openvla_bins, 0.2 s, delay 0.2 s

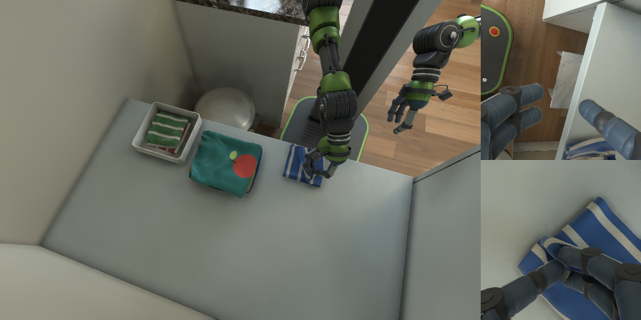R 234 33 815, -29 55 78, -57 -76 32, 0, tips 0 -5 141, 12 6 144, -12 7 144. L 474 -111 771, -1 61 79, -20 77 -60, 32, tips 0 25 146, 12 -24 147, -12 -24 147. Base. Camera 831, -5 -37 -93

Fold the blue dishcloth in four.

121 127 126 133 141 115 0 128 128 128 128 128 128 128 128 128 128 128 128 128 128 128 64 128 128 128 128 128 128 128 128 128 128 128 128
